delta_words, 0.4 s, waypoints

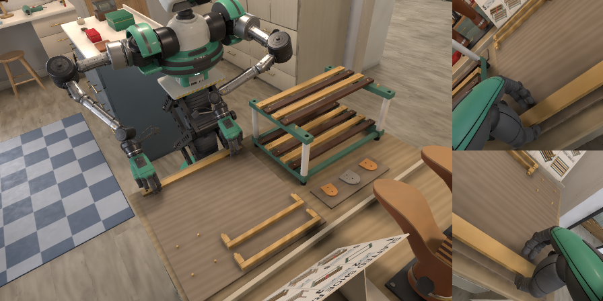R -360 811 783, 2 100 -2, 51 -2 -86, 36, tips 15 21 125, 23 72 125, 6 72 125, -10 40 66, -21 39 60. L -72 811 956, 1 100 -1, -51 2 86, 37, tips 15 -21 124, 24 -73 125, 7 -73 125, -10 -40 66, -22 -39 60. Base. Camera 839, -7 65 76, 99 11 0

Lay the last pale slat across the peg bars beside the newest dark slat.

R down 4 close 1t500501500i500499500m500499500r500500499l500500500 L down 3 tipaway 0 close 1t500499500i499501500m500501500r500500499l501500499 B500500500
